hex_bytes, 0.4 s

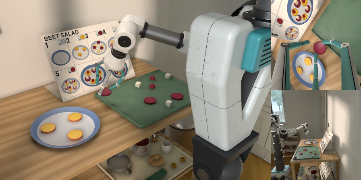R -123 594 1066, -34 89 30, 67 45 -59, 56, tips 0 -34 199, 30 17 199, -31 17 200. Base. Camera 686, 1 49 87, 100 -2 0

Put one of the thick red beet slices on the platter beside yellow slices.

35D8267ED7FB6FA5EBC378008008007F380180080D8017FD800800800
